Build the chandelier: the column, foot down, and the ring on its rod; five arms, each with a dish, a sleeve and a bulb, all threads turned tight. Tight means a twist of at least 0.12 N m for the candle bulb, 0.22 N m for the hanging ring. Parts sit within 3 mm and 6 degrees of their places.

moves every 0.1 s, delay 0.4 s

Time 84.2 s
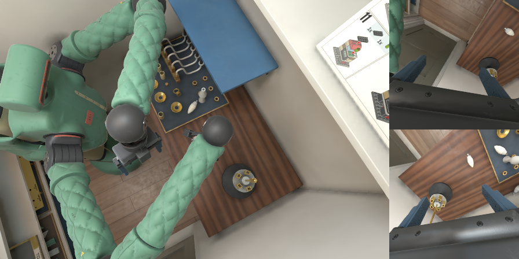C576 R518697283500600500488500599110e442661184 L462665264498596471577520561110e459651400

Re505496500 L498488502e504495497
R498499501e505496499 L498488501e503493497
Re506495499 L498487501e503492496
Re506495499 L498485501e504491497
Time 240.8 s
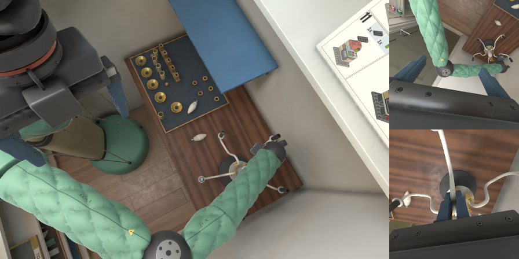C576 R575742275504600504573500432009e482625208 L462570264498596471577520561110e459555400

hold
hold
R498497501
hold
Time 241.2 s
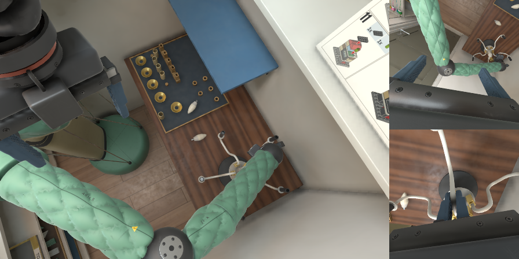C576 R575748275504600504573500432010e483628209 L463570264498596471577520561110e459555400

hold
R499508501501500500500
R499519501
R498521501
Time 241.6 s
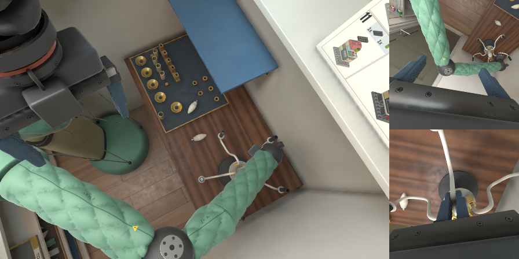C576 R575748275504600504573500432009e483628209 L462570264498596471577520561110e459555400

R498516501
R499508501
Re505508511
hold
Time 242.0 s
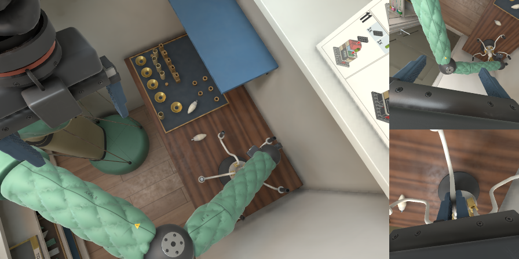C576 R575755275504600504573500432010e484633210 L463570264498596471577520561110e459555400

hold
R498501501499500500522
hold
R498501501500500500500
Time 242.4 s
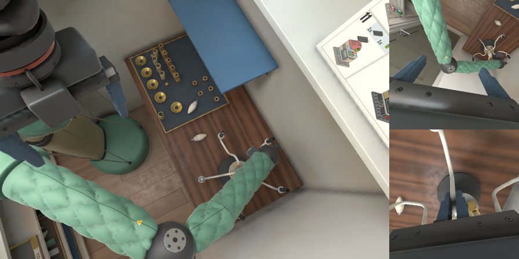C576 R575757275504600505573500432010e484633212 L462570264498596471577520561110e459555400

hold
R499495502
R501487505
R504477508500499500500
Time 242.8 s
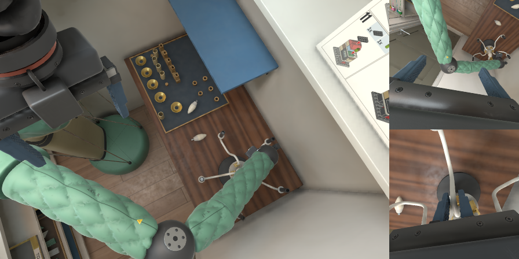C576 R575758275504600504573500432032e484633212 L463570264498596471577520561110e459555399

R506468511499493500500
R505464514499486499500
R491465518499475499500e502491505
R475470520499466498511e499489498
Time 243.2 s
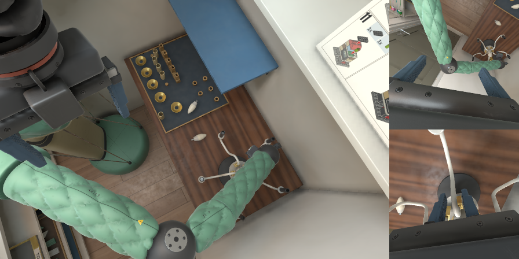C576 R577753277504600505574500432032e484631212 L462570264498596471577520561110e459555400

R460478523500458498500e496493492
R451483526501453498520e493498487
R447488530506450497500e492506484
R446493532510449497507e490516480
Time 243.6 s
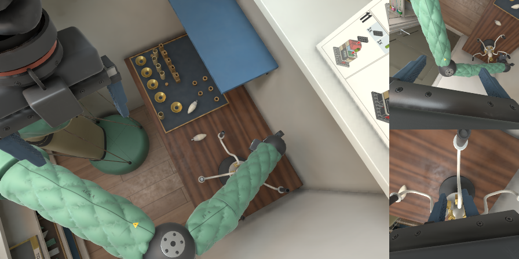C576 R573740284504600504593498463032e483623210 L463570264498596471577520561110e459555400

R448498533513449496500e489523479
R451501533515451494507e491526483
R452506534516451491500e492530486
R453507535516451487507e492533488
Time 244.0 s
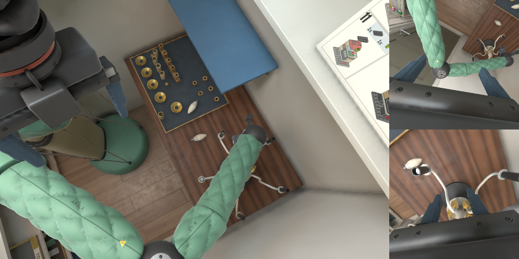C576 R548734298502598518589490545059e478622200 L462570264498596471577520561110e459555400

R453511535516452484500e494537492
R455514534515453482507e496535496
R456520534512454480500e501533504
R457523534509453477500e505531511
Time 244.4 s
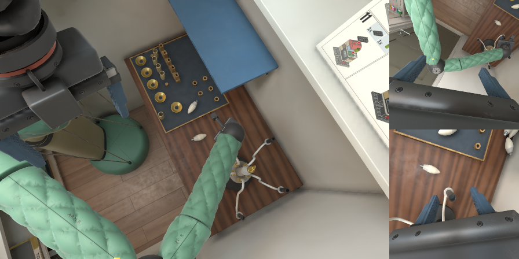C576 R531737311497593537541468585072e473632193 L463570264498596471577520561110e459555400

R458529533506455476500e509529518
R459534531504456475500e511526521
R462537530503458476500e512526524
R465539528503461478500e512526526
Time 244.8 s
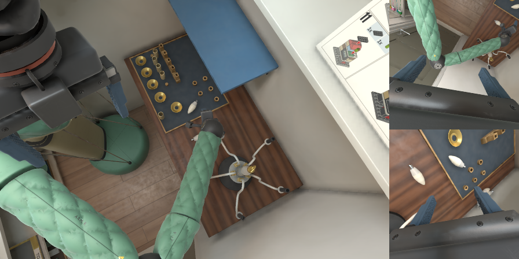C576 R512745326493587549465452580079e472644193 L462570264498596471577520561110e459555400

R466541526503464479500e512525529
R468542524503467481500e511526531
R470542523503472484500e510527532
R472542522502477487500e509527533
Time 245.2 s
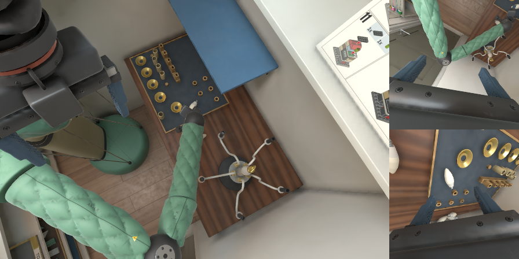C576 R495762339492587550411472535079e478655203 L463570264498596471577520561110e459555400

R479531517501486491500e505522524
R485520512501493495500
R491510505500497498500
R496502502
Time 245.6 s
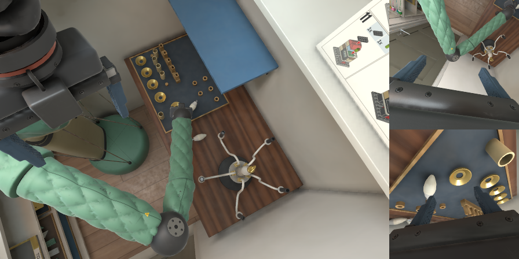C576 R482783350492586550401497489079e482666216 L462570264498596471577520561110e459555399

hold
hold
R497507505
R497516510
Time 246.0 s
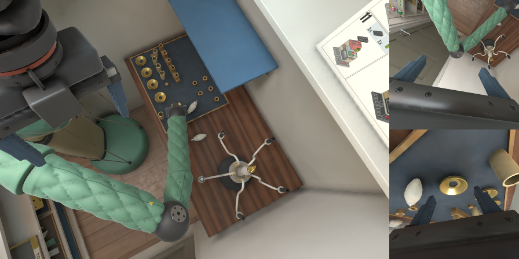C576 R479787352493586550401500485079e482671220 L462570264498596471577520561110e459555399

R497520512
R497517510
R497510507
hold
